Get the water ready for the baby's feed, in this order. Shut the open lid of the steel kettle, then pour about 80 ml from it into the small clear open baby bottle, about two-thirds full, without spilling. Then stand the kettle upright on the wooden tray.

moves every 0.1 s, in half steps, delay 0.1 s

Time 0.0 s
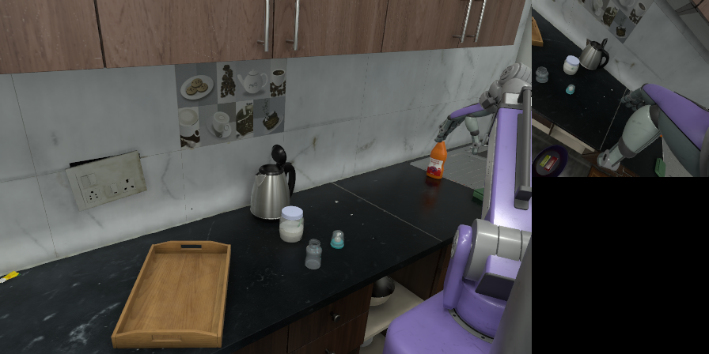C524 R640586511500600500445500584093t515490622i521603619m504605623r487605619l472601598e649548470

hold
R500502500
R500510500e500510500
R500520500e500522500
R500530500e498530501
R499540498e497540499
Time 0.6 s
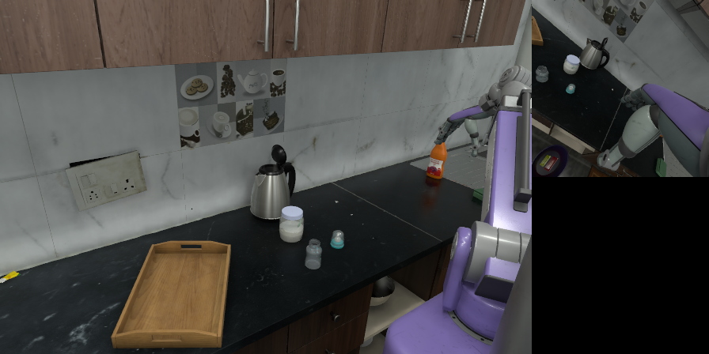C524 R640589511500600500445500584093t515490622i521603619m504605623r487605619l472601598e649550470

R499548498e499548498
R498558501e497556499
R498552501e500552500
R500544500e500544500
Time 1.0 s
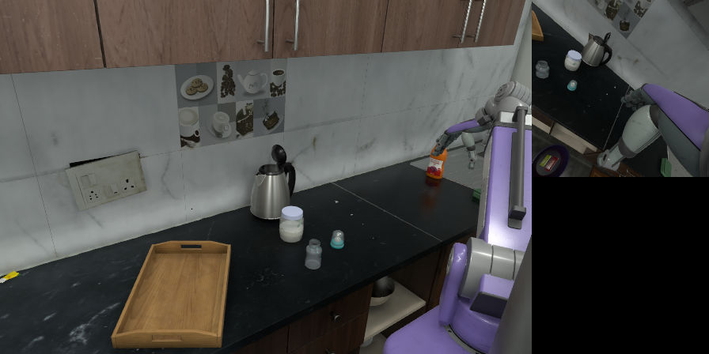C524 R640599511500600500445500584093t515490622i521603619m504605623r487605619l472601598e649560470

R500534500e500536500
R500538500e500540500
R499542498e497542499
R499544498e500546500
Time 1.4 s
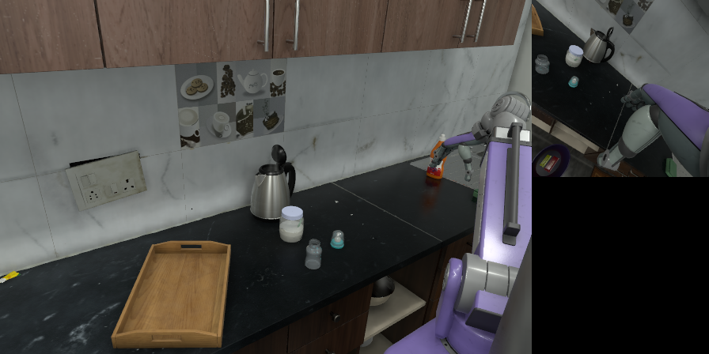C524 R640608511500600500445500584093t515490622i521603619m504605623r487605619l472601598e649569470

R500542500e500542500
R500538500e500538500
R500532500e500534500
R500536500e500538500
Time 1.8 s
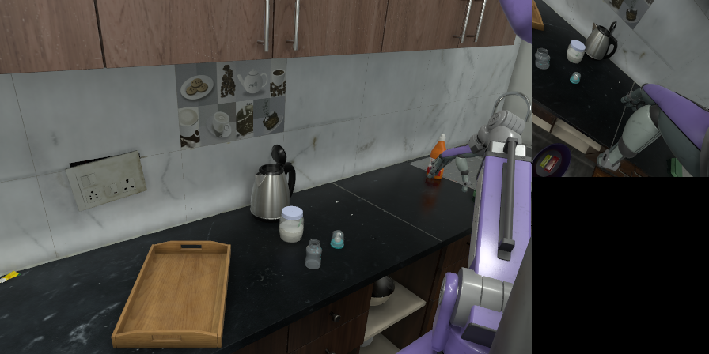C524 R640616511500600500445500584093t515490622i521603619m504605623r487605619l472601598e649578470

R500544500e500546500
R500548500e500548500
R500544500e500544500
R498538501e500540500
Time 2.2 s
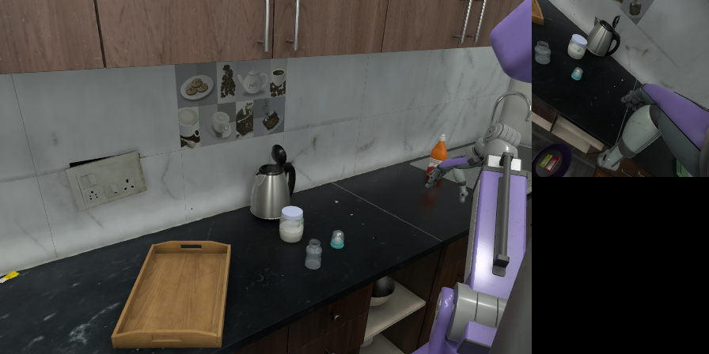C524 R640625511500600500445500584093t515490622i521603619m504605623r487605619l472601598e649587470

R497538499e500540500
R499538498e497538499
R500536500e500538500
R500536500e501538502
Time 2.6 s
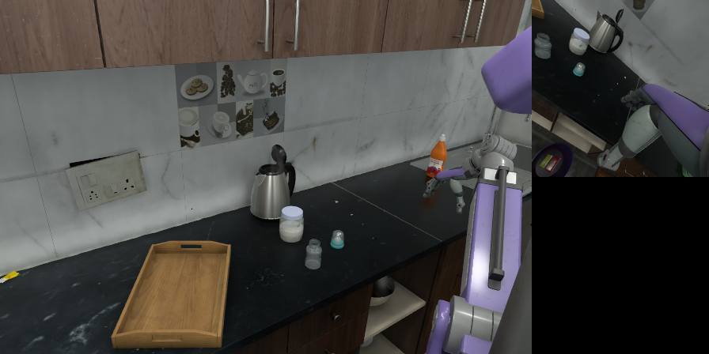C524 R640634511500600500445500584093t515490622i521603619m504605623r487605619l472601598e649596470

R500530500e500532500
R500522500e500524500
hold
hold
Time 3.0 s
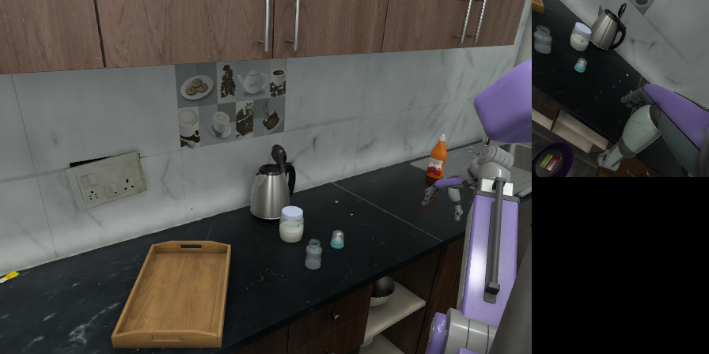C524 R640641511500600500445500584093t515490622i521603619m504605623r487605619l472601598e649603470

hold
hold
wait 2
Rt509505502i500504498m500501500
Rt537526501i501512495m500511497r500505498l500501499
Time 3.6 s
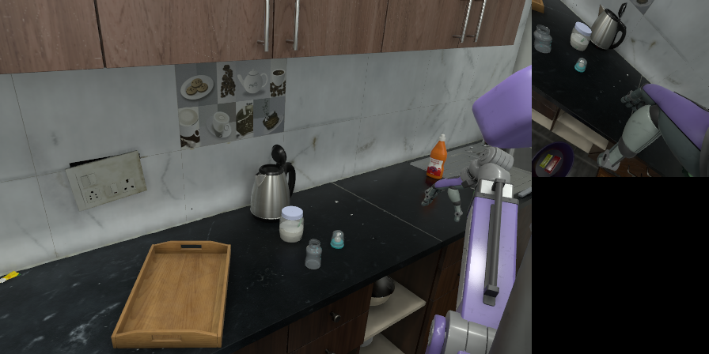C524 R640641511500600500445500584093t515490622i521603619m504605623r487605619l472601598e649603470

Rt557556487i503525485m500527489r498516492l497504497
Rt550580467i505530478m500535482r497526484l493511492
Rt512587454m501531480r496526481l490516485
Rt486563463m501519485r497521481l492512488
